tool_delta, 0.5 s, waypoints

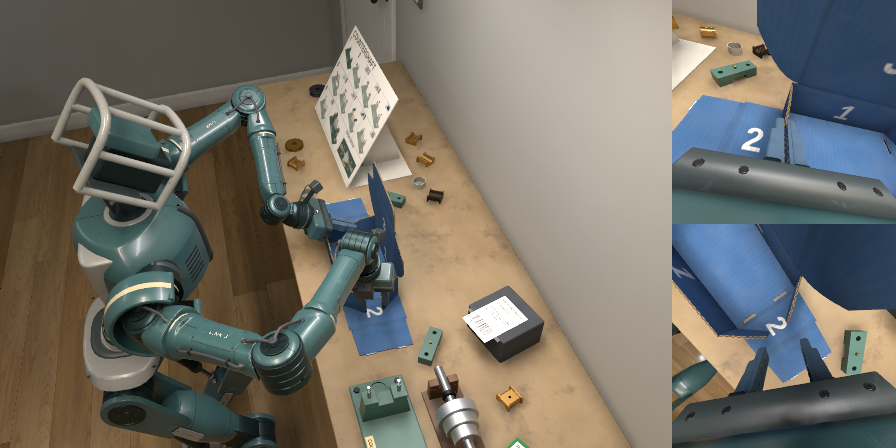R 6 1118 911, 11 98 17, 98 -8 -17, 45. L -42 1157 1183, 85 50 18, 21 -1 -98, 2. Base. Camera 1203, -5 69 72, 100 7 0

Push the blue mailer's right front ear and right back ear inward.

R527487561517501459500 L500500501500500500498 B500500500
